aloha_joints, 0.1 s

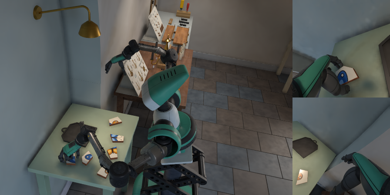R joints 22 120 40 114 115 -83 41, 434 -258 331, -1 0 -100, 100 0 -1, 96, tips 15 -12 123, 21 106 124, 4 106 125, -13 107 122, -28 104 102. L joints 102 54 -86 109 51 -86 82, 600 225 19, -1 0 -100, -89 -45 1, 64, tips 15 -7 124, 24 -86 125, 6 -86 125, -10 -40 66, -21 -39 59. Torso joints 125. Base. Camera 186 1294 1294, 2 -81 -59, -99 -9 10
[1.781, 0.948, -1.503, 1.903, 0.889, -1.495, 1.437, 0.67, 0.015, -0.007, 0.124, 0.024, -0.086, 0.125, 0.006, -0.086, 0.125, -0.010, -0.040, 0.066, -0.021, -0.039, 0.059, 0.379, 2.092, 0.691, 1.993, 2.000, -1.456, 0.708, 1.00, 0.015, -0.012, 0.123, 0.021, 0.106, 0.124, 0.004, 0.106, 0.125, -0.013, 0.107, 0.122, -0.028, 0.104, 0.102, 0.125, 0.000, 0.000, 0.000]

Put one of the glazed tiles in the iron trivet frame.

[1.780, 0.948, -1.503, 1.903, 0.888, -1.495, 1.439, 0.65, 0.015, -0.010, 0.124, 0.024, -0.084, 0.125, 0.006, -0.084, 0.125, -0.010, -0.040, 0.066, -0.021, -0.039, 0.060, 0.379, 2.092, 0.691, 1.993, 2.000, -1.456, 0.708, 1.00, 0.015, -0.012, 0.123, 0.021, 0.106, 0.124, 0.004, 0.106, 0.125, -0.013, 0.107, 0.122, -0.028, 0.104, 0.102, 0.125, 0.000, 0.000, 0.000]
